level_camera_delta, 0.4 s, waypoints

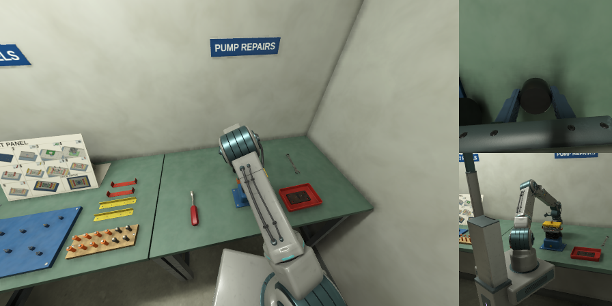R 42 698 611, 1 100 -1, -19 1 98, 47. Base. Head 11 43. Camera 724, 0 68 73, 100 0 0

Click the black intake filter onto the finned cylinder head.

R500475500500499500490 B500500500 E499500
